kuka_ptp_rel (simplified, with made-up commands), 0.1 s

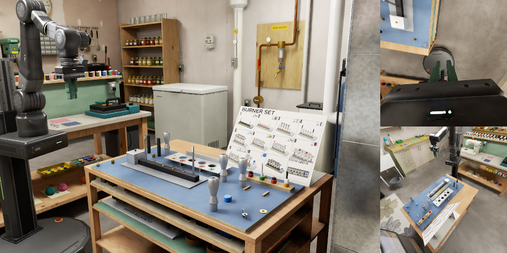R joints 8 23 82 0 77 -8, 498 -125 364, -2 0 -100, 0 -100 0, 13. Torso joints 479. Base. Camera 1512 -1065 524, -44 87 -22, 89 45 -2

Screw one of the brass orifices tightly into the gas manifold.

SET_base({forward 2.8, left -23.1, turn_left 3.14})
